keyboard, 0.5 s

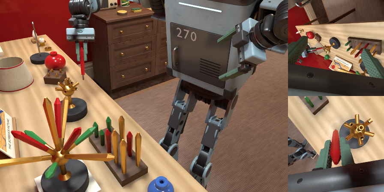R -252 440 942, 5 87 -50, -99 -2 -12, 17. L 236 296 649, -43 71 55, -6 59 -80, 110. Base. Camera 697, 1 55 83, 100 -2 0

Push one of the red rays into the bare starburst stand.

R> a66 r6 w41 k3 e3 l1 x17
